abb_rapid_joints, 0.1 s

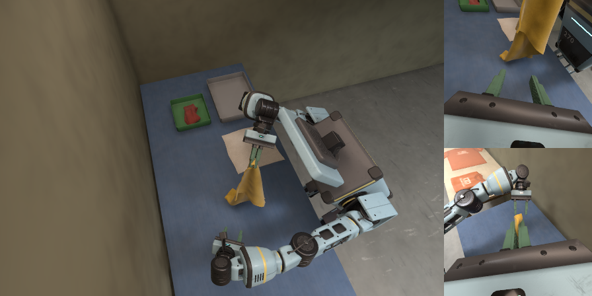R joints 149 22 -55 91 -85 81 -171, 486 7 1284, 47 67 -57, 88 -41 23, 4. L joints 138 15 -102 22 159 -115 -96, 615 156 1054, -43 -70 -57, -85 52 0, 50. Torso joints 307. Base. Camera 716 482 2179, -13 -54 -83, -96 29 -4
T_ROB_R: MoveAbsJ [149.1,22.5,-55.0,91.2,-84.5,81.3,-171.3], vmax, fine, tool0;
T_ROB_R: g_MoveTo 4.5;
T_ROB_L: MoveAbsJ [137.9,14.9,-102.3,22.5,158.7,-115.4,-96.0], vmax, fine, tool0;
T_ROB_L: g_MoveTo 50.5;
Set_torso [307.1];
Set_base [0.0,0.0,0.0];

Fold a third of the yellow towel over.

T_ROB_R: MoveAbsJ [149.0,22.5,-54.9,91.1,-84.4,81.3,-171.5], vmax, fine, tool0;
T_ROB_R: g_MoveTo 0.0;
T_ROB_L: MoveAbsJ [138.5,16.3,-101.9,26.1,159.0,-113.1,-94.3], vmax, fine, tool0;
